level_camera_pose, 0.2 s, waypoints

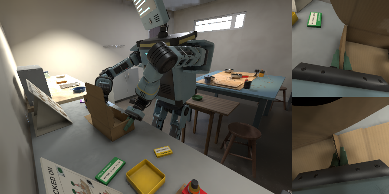R -314 438 745, -21 96 -19, -66 1 75, 2. L -131 413 616, -55 61 -57, -70 3 71, 9. Base. Camera 455, -1 36 93, 100 4 0
R421609436479596481434501575002 L467603404445561443430503571009 B500500500

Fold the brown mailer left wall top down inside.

R421613436479596481434500575000 L468603403446561441429505570006
